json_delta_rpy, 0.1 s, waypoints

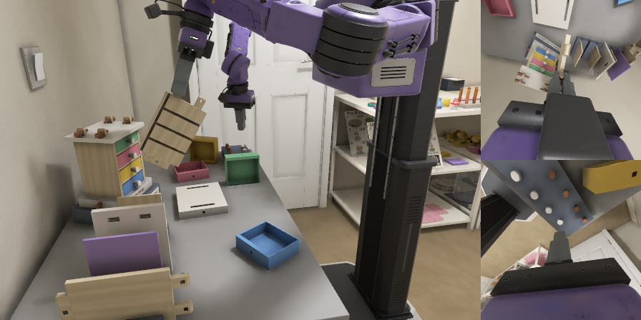R 365 -178 118, -8 -15 -98, 88 -48 0, 0. L 550 189 313, 34 4 -94, -8 100 1, 8. Base. Camera 520 936 428, -12 -92 -36, -99 14 -3

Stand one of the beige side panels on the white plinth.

{"right": {"position": {"x": -0.2, "y": -0.6, "z": -0.8}, "rotation": {"roll": 0.1, "pitch": -0.1, "yaw": -0.2}}, "left": {"position": {"x": 8.5, "y": -82.0, "z": -50.0}, "rotation": {"roll": -2.2, "pitch": 20.5, "yaw": -0.4}, "grip": 0.00}}
